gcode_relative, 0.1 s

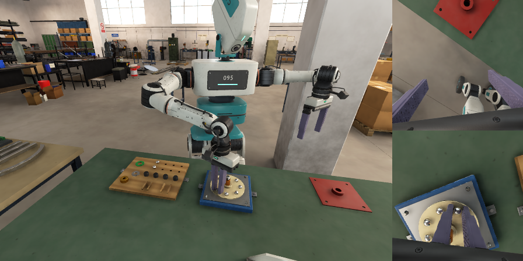R 525 -116 30, 0 0 -100, -75 -66 0, 19. L 360 340 167, 0 0 -100, 43 -90 -1, 128. Base. Camera 1061 -263 539, -90 10 -43, 11 99 1

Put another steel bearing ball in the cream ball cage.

T1 G91 G1 X0.0 Y0.0 Z0.0 A0.0 B0.0 C0.0 S31.9
